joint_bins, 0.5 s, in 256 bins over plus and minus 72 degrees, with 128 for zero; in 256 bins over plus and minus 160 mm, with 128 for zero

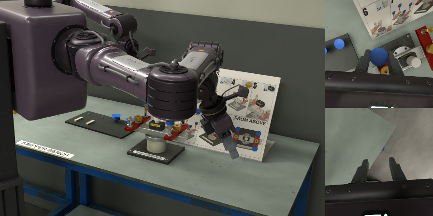R joints 100 96 -99 133 -80 -23 -26, 393 -404 183, 37 -20 -91, -49 -87 0, 43. L joints 104 32 -107 116 -71 -16 -14, 482 81 171, 39 -4 -92, -11 -99 0, 35. Torso joints 765. Base. Camera -486 -1145 714, 61 71 -35, 77 -64 3

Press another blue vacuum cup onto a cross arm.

128 128 128 128 128 128 128 100 127 128 127 128 129 127 127 1 128 128 128 128
